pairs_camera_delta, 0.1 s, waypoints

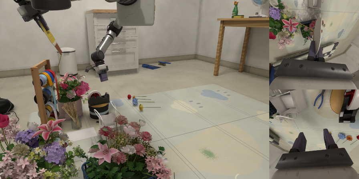R -221 -72 1407, 26 96 7, -38 3 93, 54. L -365 -251 792, 41 81 43, 87 -49 8, 0. Base. Camera 735, -1 -94 -34

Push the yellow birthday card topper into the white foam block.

R: position x=+0 y=+1 z=+0 | L: position x=+15 y=-3 z=+23 rotation rx=+0.5 ry=+6.2 rz=+1.5 grip=-1
